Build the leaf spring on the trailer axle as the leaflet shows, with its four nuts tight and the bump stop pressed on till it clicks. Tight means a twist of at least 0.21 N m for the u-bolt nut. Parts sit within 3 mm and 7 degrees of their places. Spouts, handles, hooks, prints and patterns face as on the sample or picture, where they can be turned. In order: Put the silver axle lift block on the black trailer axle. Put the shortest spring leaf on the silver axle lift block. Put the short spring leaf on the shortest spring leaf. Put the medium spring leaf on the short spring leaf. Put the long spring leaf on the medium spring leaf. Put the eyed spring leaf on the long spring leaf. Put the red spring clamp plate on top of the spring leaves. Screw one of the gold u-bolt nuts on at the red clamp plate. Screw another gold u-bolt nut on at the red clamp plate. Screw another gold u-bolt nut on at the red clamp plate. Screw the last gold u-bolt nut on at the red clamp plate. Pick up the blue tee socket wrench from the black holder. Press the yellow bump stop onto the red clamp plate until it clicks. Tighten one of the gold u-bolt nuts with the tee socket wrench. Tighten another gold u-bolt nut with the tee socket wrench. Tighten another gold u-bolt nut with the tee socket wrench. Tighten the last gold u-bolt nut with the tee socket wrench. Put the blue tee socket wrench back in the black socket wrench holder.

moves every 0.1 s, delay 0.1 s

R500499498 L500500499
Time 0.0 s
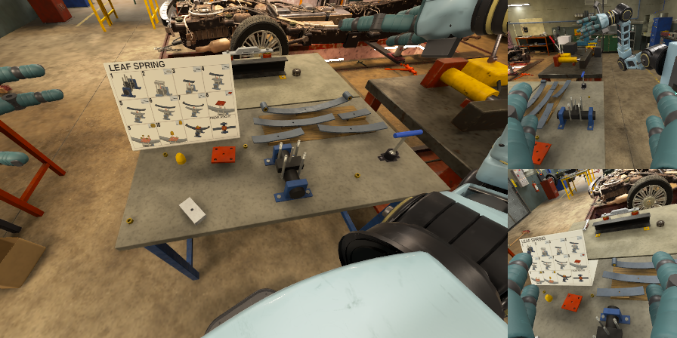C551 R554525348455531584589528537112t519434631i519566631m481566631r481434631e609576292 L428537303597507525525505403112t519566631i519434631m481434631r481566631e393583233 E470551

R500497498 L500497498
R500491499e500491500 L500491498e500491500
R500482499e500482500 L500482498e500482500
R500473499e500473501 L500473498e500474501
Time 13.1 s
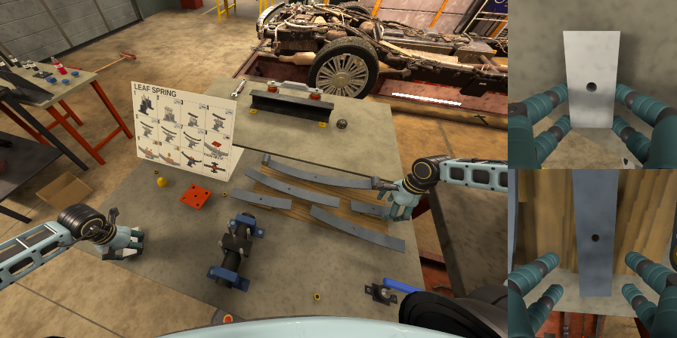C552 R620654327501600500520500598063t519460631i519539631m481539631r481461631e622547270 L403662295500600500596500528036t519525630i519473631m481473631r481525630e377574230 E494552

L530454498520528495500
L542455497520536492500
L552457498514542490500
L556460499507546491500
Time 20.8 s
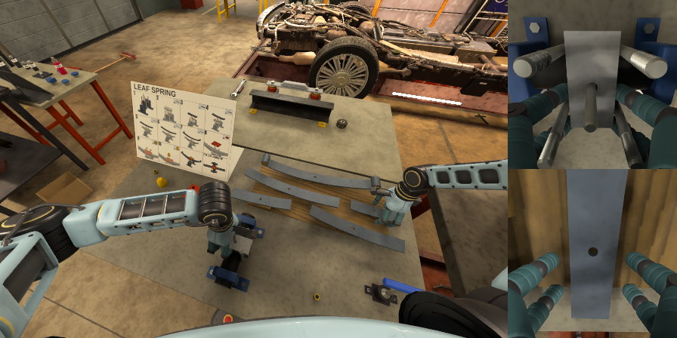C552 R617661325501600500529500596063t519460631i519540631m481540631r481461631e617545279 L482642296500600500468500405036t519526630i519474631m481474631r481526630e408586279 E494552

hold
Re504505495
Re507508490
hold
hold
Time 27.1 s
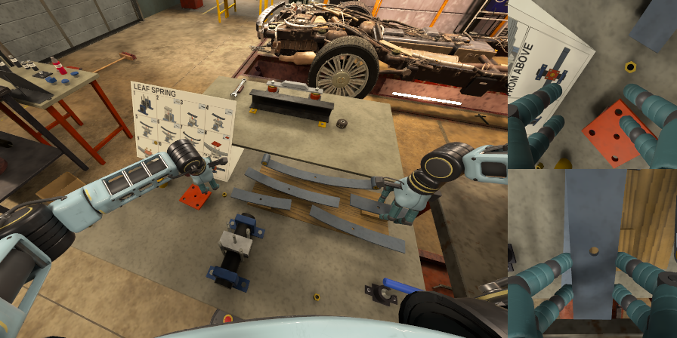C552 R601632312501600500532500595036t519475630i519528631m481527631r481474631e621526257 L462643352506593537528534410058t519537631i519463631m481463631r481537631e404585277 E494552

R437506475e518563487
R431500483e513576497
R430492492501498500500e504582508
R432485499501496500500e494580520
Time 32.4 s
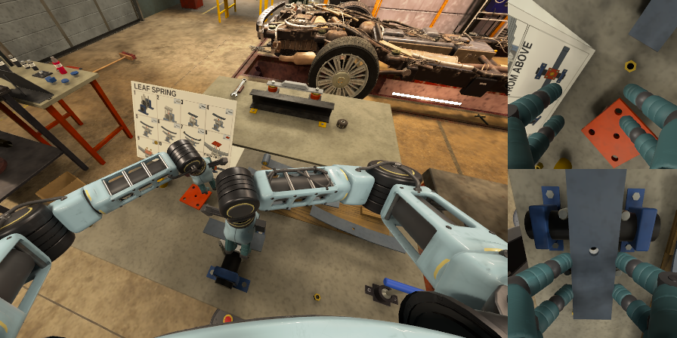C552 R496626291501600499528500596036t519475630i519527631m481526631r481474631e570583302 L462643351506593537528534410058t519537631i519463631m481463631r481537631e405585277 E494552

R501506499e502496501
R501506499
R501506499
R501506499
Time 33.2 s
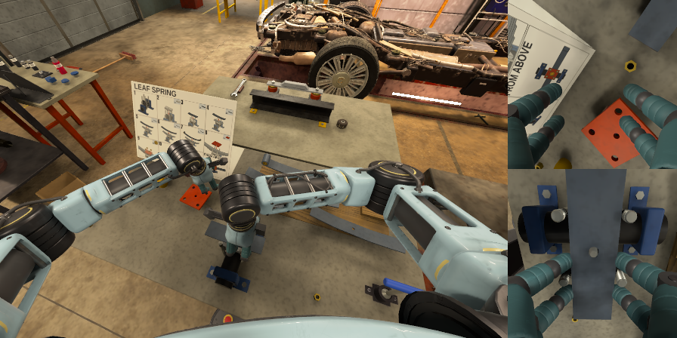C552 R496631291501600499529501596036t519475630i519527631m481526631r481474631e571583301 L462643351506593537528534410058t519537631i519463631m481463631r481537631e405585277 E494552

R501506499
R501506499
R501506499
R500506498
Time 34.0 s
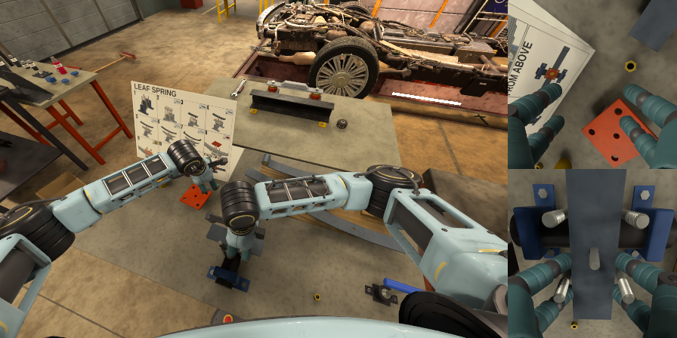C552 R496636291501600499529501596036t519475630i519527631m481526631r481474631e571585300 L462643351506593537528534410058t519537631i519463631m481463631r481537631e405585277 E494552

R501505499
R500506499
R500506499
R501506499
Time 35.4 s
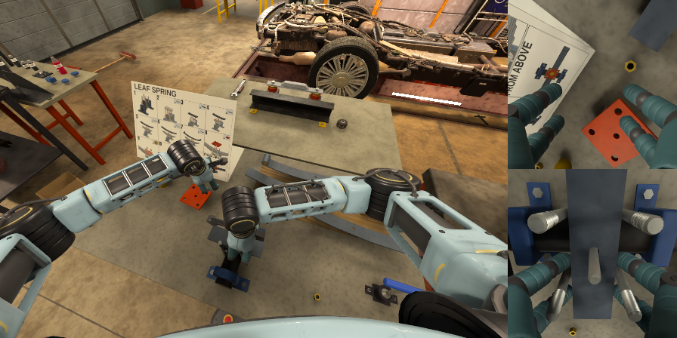C552 R496640291501600500529500596042t519472630i519530631m481529631r481471631e571586300 L462643352506593537528534410058t519537631i519463631m481463631r481537631e405585277 E494552

R501475499t500490501i500508500m500509500r500491500 L530501492497508502500
R501468499t500496500i500503500m500504500e498486508 L543502488497512502500
R502461500 L552503485500516501500
R504459501499500501500e503479510 L555503484503518500500
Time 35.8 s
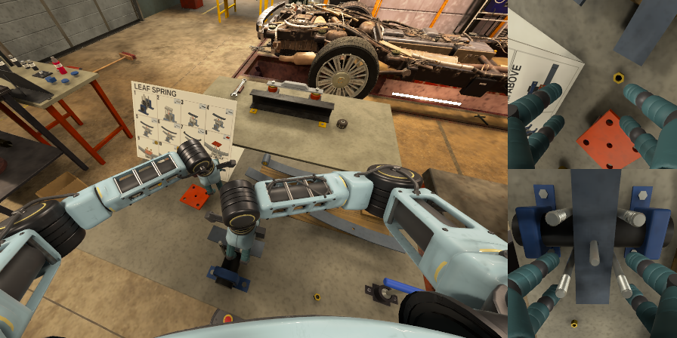C552 R496633291501600500529500596063t519460631i519540631m481539631r481461631e571584301 L470644349507594533521531407058t519537631i519463631m481463631r481537631e410585280 E494552

R515462506498501507500e525480503 L553504484501519501500
R527469512498501513500 L551504486497519504500
R538482517497501518500 L545504488491516506500
R545495520497502520500 L540504491487513508500
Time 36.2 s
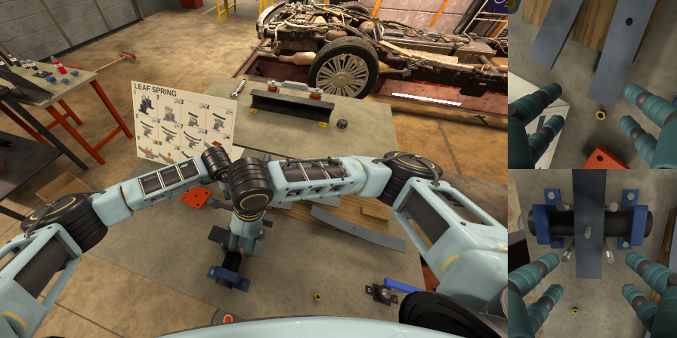C552 R500620293494600499530503595063t519461631i519540631m481539631r481461631e578577302 L488645345512594532500532405058t519537631i519463631m481463631r481537631e419587284 E494552

R550506523498502518500 L534504492485511509500
R554514525501503513500 L531505492484510509500
R557519525503503506500 L530507492484509508500
R559521523505504502500 L528509492485508507500
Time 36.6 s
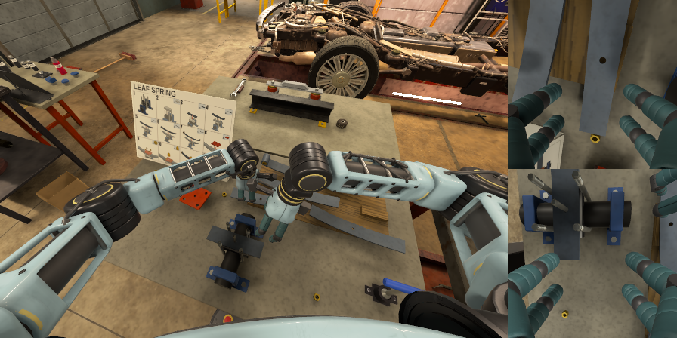C552 R514620301473596497530512595063t519461631i519540631m481539631r481461631e603576288 L500647341506599514484515402058t519537631i519463631m481463631r481537631e434585290 E494552

R561522521506504500500 L522511493490506504500
R562522517507504499500 L513512495495504502500
R563523513508505497500 L505509496
R562522509508505496500
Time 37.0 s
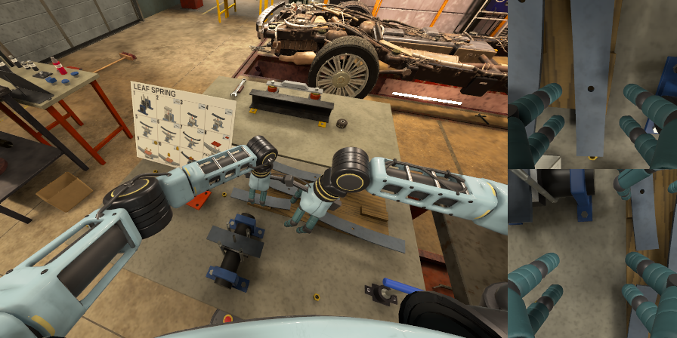C552 R535628309471595504534507594063t519461631i519540631m481539631r481461631e618569272 L508651339500600500476500403058t519537631i519463631m481463631r481537631e449583291 E494552

R563522505508505496500
R563522502508504495500
R563522499506504492500
R560521497502504488500
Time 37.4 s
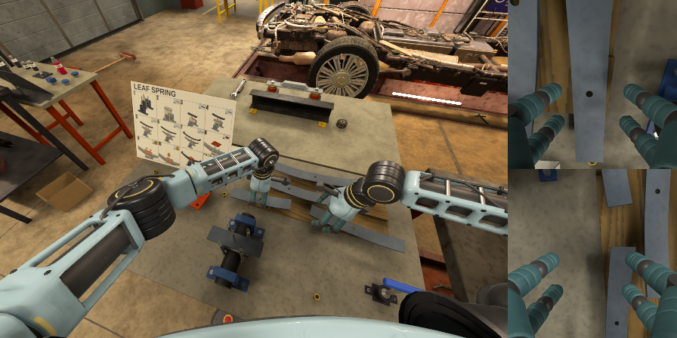C552 R556636312475596514539497592063t519461631i519540631m481539631r481461631e626559257 L508652339500600500475500403058t519537631i519463631m481463631r481537631e450583291 E494552

R554520497496503485500
R547520497490503484500
R542521498487502486500
R538523498487502489500
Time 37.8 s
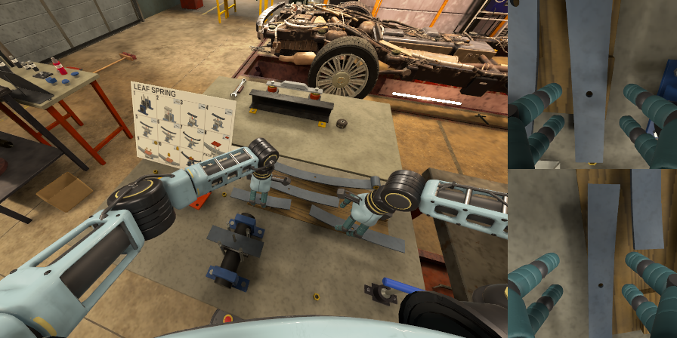C552 R576643311490599513542493591063t519461631i519540631m481539631r481461631e627555253 L508652339500600500475500403058t519537631i519463631m481463631r481537631e450583291 E494552

R528522498490501493500
R517519498
R507512498498500498500 L499499499
hold
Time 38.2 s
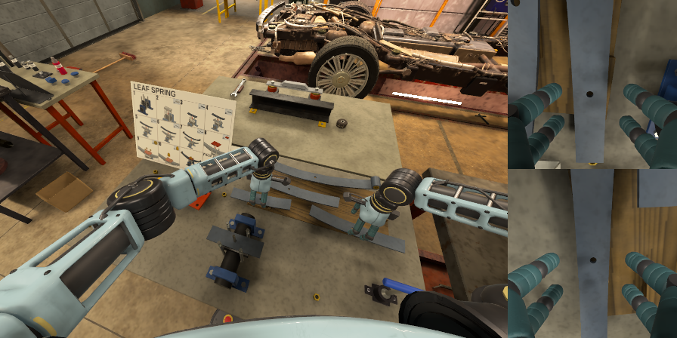C552 R587651310499600500543500590063t519461631i519540631m481539631r481461631e626559255 L508653339500600500475500403058t519537631i519463631m481463631r481537631e450583290 E494552

hold
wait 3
R498500499
R497499499
hold
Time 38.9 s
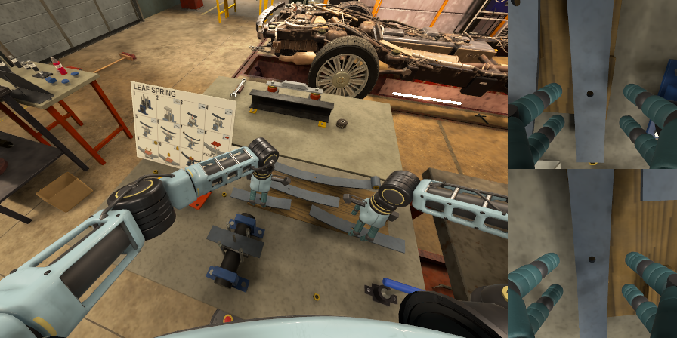C552 R588652310500600500543500590063t519461631i519540631m481539631r481461631e626560256 L508652339500600500475500403058t519537631i519463631m481463631r481537631e450583291 E494552

R498499500
hold
hold
R499499499
hold
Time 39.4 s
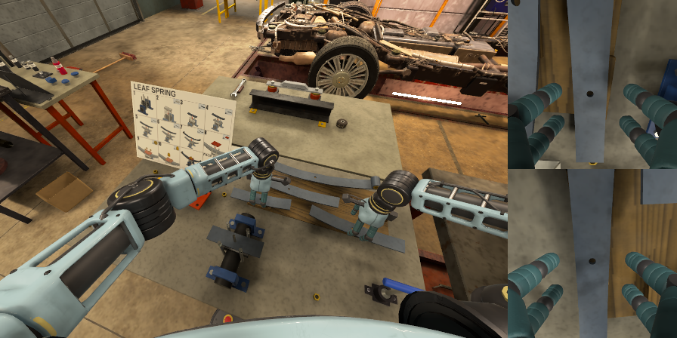C552 R587652311500600500543500590063t519461631i519540631m481539631r481461631e626560256 L508653339500600500475500403058t519537631i519463631m481463631r481537631e450583291 E494552

L499503499
L499510499
L499516498
L498520498
L499518498500500500500
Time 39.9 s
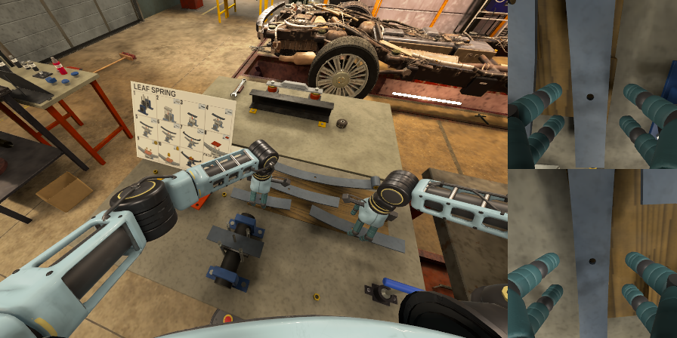C552 R587652311500600500543500590063t519461631i519540631m481539631r481461631e626560256 L508655339500600500475500403058t519537631i519463631m481463631r481537631e451584290 E494552

L499514499
L498508496500502500500
L496504489500507500500
L495501486500509500500
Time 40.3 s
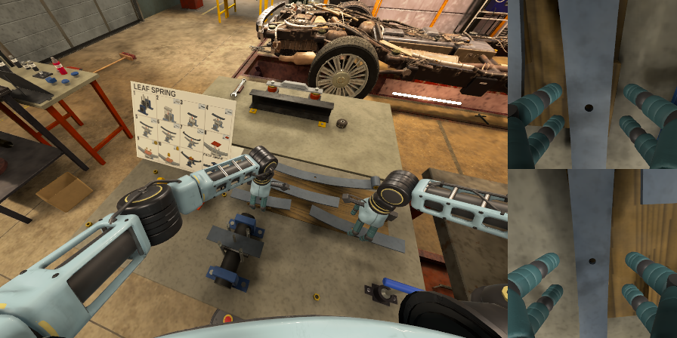C552 R587652311500600500543500590063t519461631i519540631m481539631r481461631e626560256 L508661339500600500475500403058t519537631i519463631m481463631r481537631e453585289 E494552

L495500488500507500500
L497500495
L501500504500500500500
L502499508m500501500
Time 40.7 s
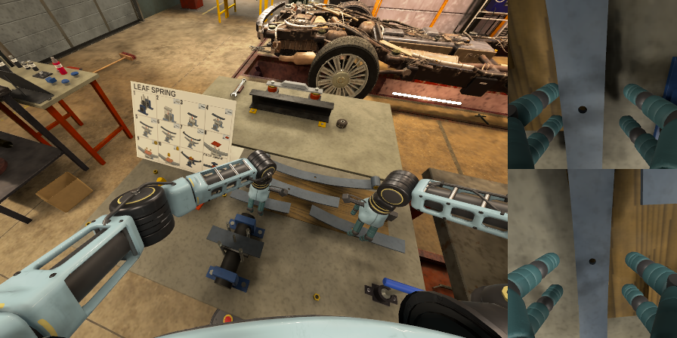C552 R587652311500600500543500590063t519461631i519540631m481539631r481461631e626560256 L507661336500600500467500406059t519537631i519462631m481462631r481537631e449587289 E494552

L502499506500498500500
hold
hold
L499499499
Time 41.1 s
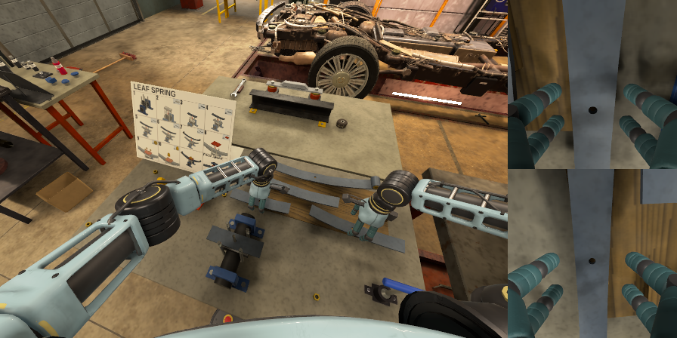C552 R587652311500600500543500590063t519461631i519540631m481539631r481461631e626560256 L508661338500600500469500405059t519537631i519463631m481462631r481537631e452586289 E494552

hold
Lt500495500i500505500m500505500r500495500
hold
Lt500495500i500505500m500505500r500495500
Lt500495500i500505500m500505500r500495500
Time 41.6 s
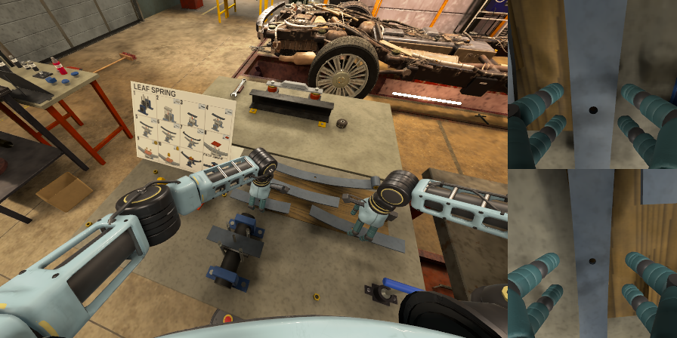C552 R587652311500600500543500590063t519461631i519540631m481539631r481461631e626560256 L508661338500600500469500405052t519534631i519466631m481465631r481534631e452586289 E494552

Lt500495500i500505500m500505500r500495500
Lt500496500i500505500m500505500r500495500
Lt500499500i500505500m500505500r500496500
Lt500501500i500505500m500505500r500496500
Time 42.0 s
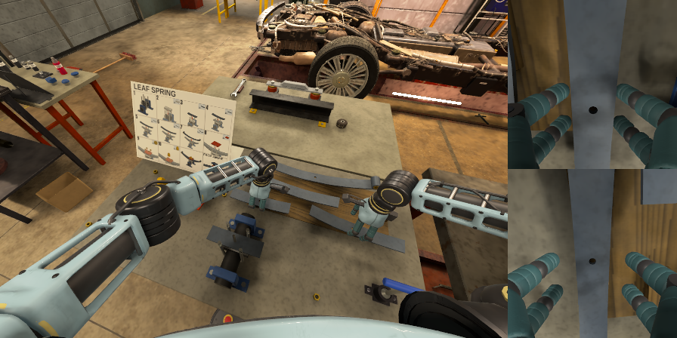C552 R587652311500600500543500590063t519461631i519540631m481539631r481461631e626560256 L508661338500600500469500405042t519529631i519471631m481471631r481529631e452586289 E494552

Lt500497500i500505499m500505499r500495499
Lt500487497i500519495m500519495r500481495
Lt500478493i500531488m500531488r500468488
Lt500477492i500535485m500535485r500465485
L499498499
L499493499
L499486499500500499500
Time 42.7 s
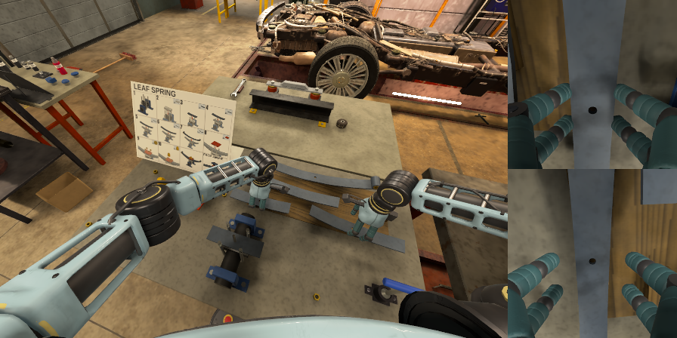C552 R587652311500600500543500590063t519461631i519540631m481539631r481461631e626560256 L508661338500600500469500405036t519526630i519474631m481474631r481526631e452586289 E494552

L499473498503500497500e481499503
L498462496508501495500
L496456494513500492500
L495456492517500490500
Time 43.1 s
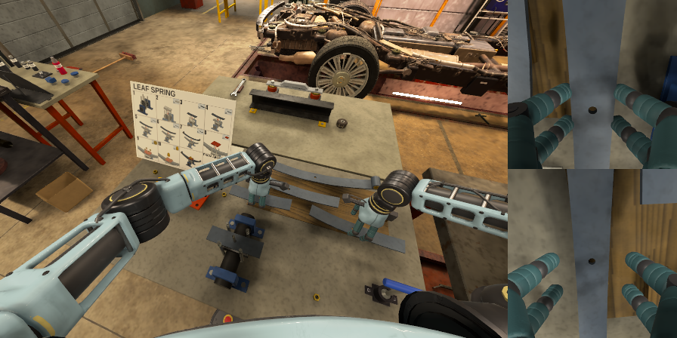C552 R587652310500600500543500590063t519461631i519540631m481539631r481461631e626560256 L508653337503600505469506405036t519526630i519474631m481474631r481526631e446585289 E494552

L494457489519500488500
L494456486518500488500
L491451478513500491500
L488447470508500494500e467492494
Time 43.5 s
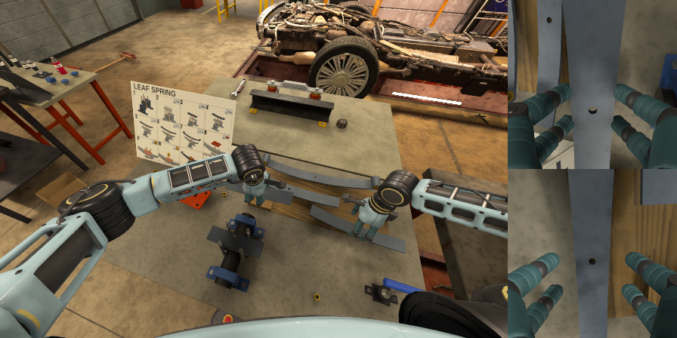C552 R587652310500600500543500590063t519461631i519540631m481539631r481461631e626560256 L506638335516595526471530409036t519526630i519474631m481474631r481526631e429585289 E494552

L484448461503500498500
L480454454499501500500
L477463449495501499500
L476471447491501498500
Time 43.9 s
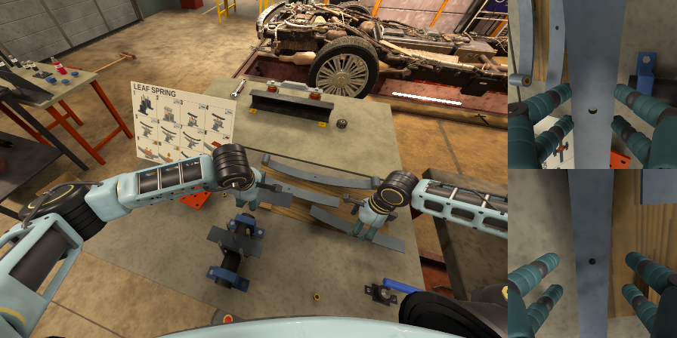C552 R587653311500600500543500590063t519461631i519540631m481539631r481461631e626560256 L501622322519593530472534410036t519527630i519474631m481474631r481527631e418582287 E494552

L478480451486501500500
L481487457482502504500
L484493461480502510500
L485499463482501514500e510492509
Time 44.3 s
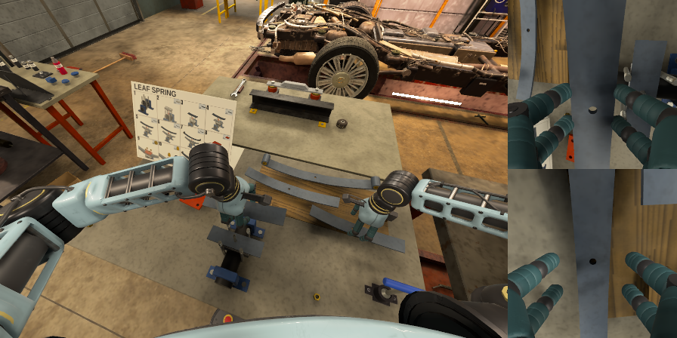C552 R587652311500600500543500590063t519461631i519540631m481539631r481461631e627560256 L494616307519597515471520406036t519527630i519474631m481474631r481526631e411580284 E494552

L487510466486500516500e510491510
L489521470491500514500e509497506
L492523479495500510500
L495520488
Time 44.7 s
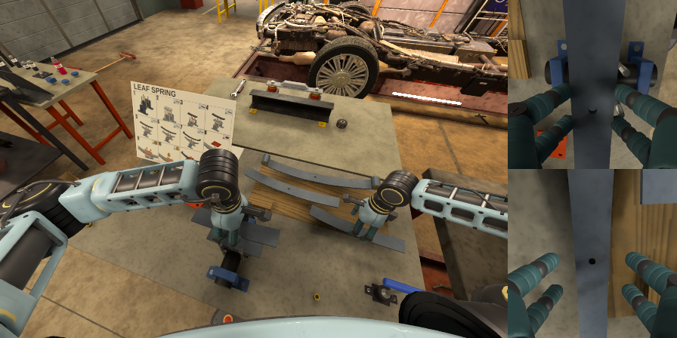C552 R587653311500600500543500590063t519461631i519540631m481539631r481461631e626560256 L489620296503600501469502405036t519526630i519474631m481474631r481526631e413578286 E494552

L497512495
hold
hold
hold
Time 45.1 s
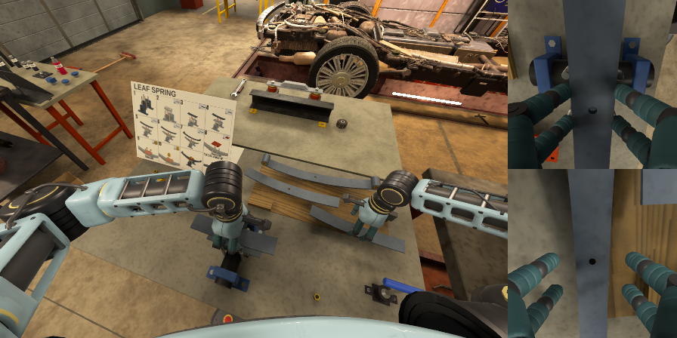C552 R587653311500600500543500590063t519461631i519540631m481539631r481461631e626560256 L489625294500600499469499405036t519526630i519474631m481474631r481526631e413580286 E494552

hold
L499499499500501500500
L499501499501501501500
L499503499
L499504499
L499505499
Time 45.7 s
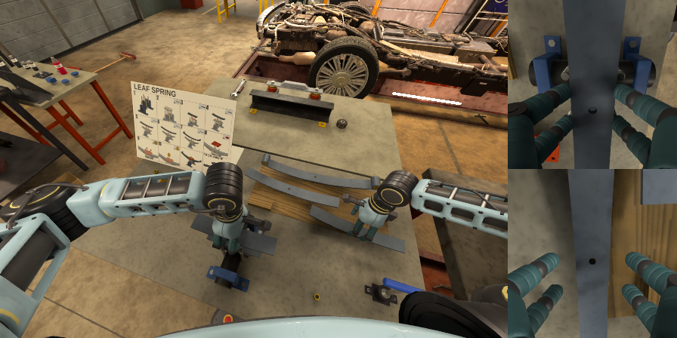C552 R587653311500600500543500590063t519461631i519540631m481539631r481461631e626560256 L489626294499600500468500405036t519526630i519474631m481474631r481526631e414580286 E494552

L499505499
L499505498
L499505498
L500505498
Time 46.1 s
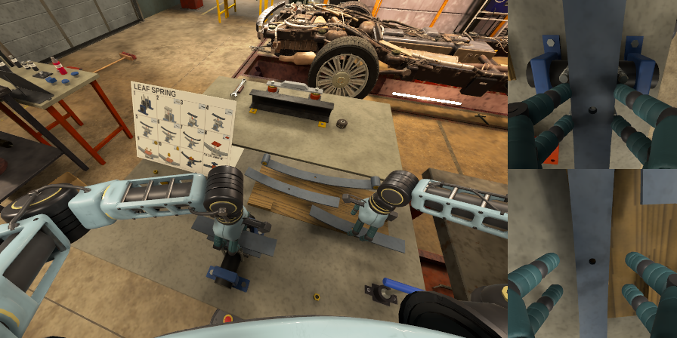C552 R587653311500600500543500590063t519461631i519540631m481539631r481461631e626560256 L489628294499600500468500405036t519526630i519474631m481474631r481526631e414580285 E494552

L500506498
L500506499
L500506499
L500506499
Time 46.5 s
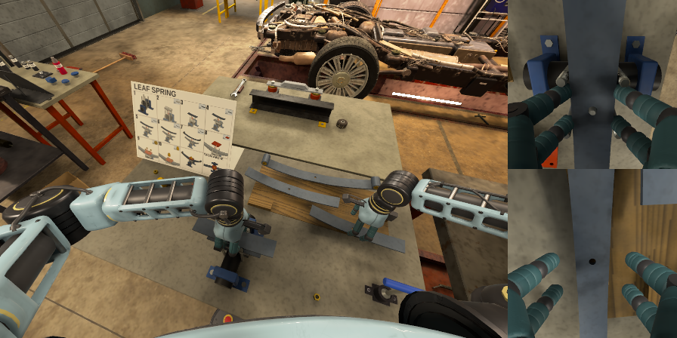C552 R587653311500600500543500590063t519461631i519540631m481539631r481461631e626560256 L489630294499600500468500405036t519526630i519474631m481474631r481526631e414581285 E494552

L500506498
L499506498
L499506499
L500506499
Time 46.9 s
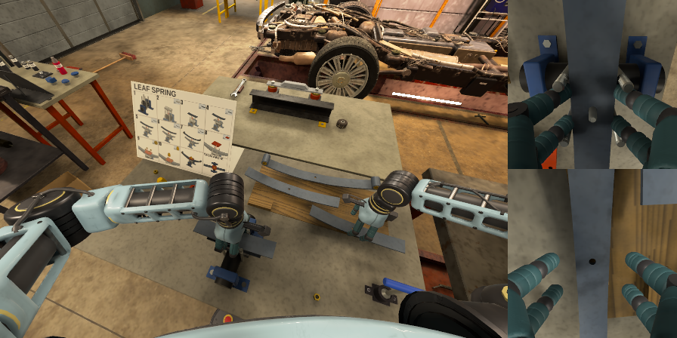C552 R587653311500600500543500590063t519461631i519540631m481539631r481461631e626560256 L489633294499600500468500405036t519526630i519474631m481474631r481526631e414582284 E494552

L500506499
L500506499
L500506498
L500506498
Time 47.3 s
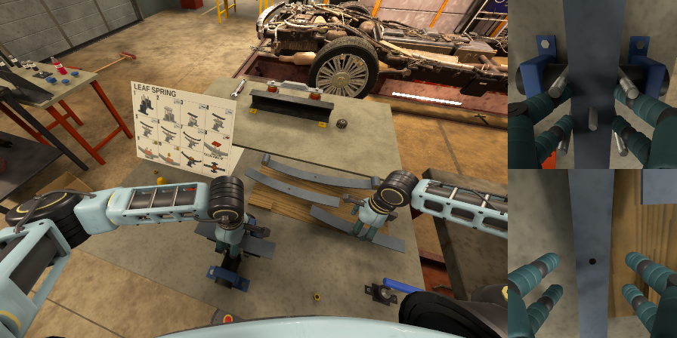C552 R587653311500600500543500590063t519461631i519540631m481539631r481461631e626560256 L489636294499600500468500405036t519526630i519474631m481474631r481526631e414583284 E494552

L500506499
L500506499
hold
hold
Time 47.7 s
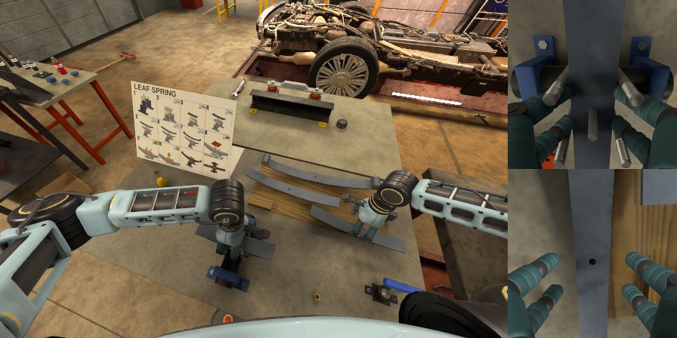C552 R587652311500600500543500590063t519461631i519540631m481539631r481461631e627560256 L489638294499600500468500405036t519527630i519474631m481474631r481526631e414584284 E494552

hold
R499506499t500501500i500499500m500499500r500501500
R499513499t500507500i500489499m500489499r500511499
R499519500t500504500i500495500m500495500r500505500
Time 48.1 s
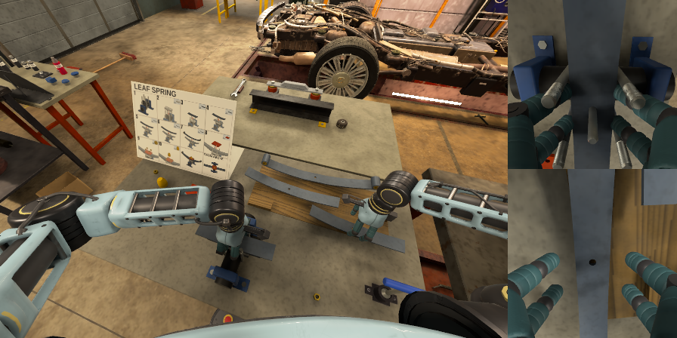C552 R587654311500600500543500590062t519461631i519539631m481539631r481461631e626560256 L489638294499600500468500405036t519526630i519474631m481474631r481526631e414584284 E494552

R499521500t500509499i500487498m500487498r500513498
R498517500t500500501i500501500m500501500r500499500
R499512499t500499500
Rr500495501
